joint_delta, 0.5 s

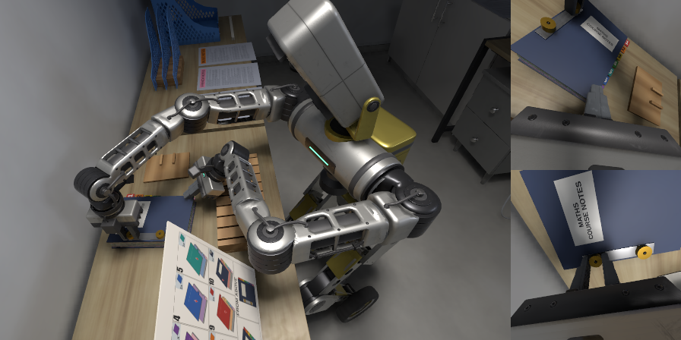R joints 102 10 -112 41 -67 87 145, 605 -139 54, 0 -1 -100, -89 46 0, 22. L joints 92 -9 -95 96 -135 80 -71, 423 -187 53, 67 -29 -69, -16 -96 25, 0. Torso joints 241. Base. Camera 470 391 728, -29 -61 -74, -88 47 -5

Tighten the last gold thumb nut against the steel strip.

R498499500495500500506511 L498500498498503498498500 B500500500
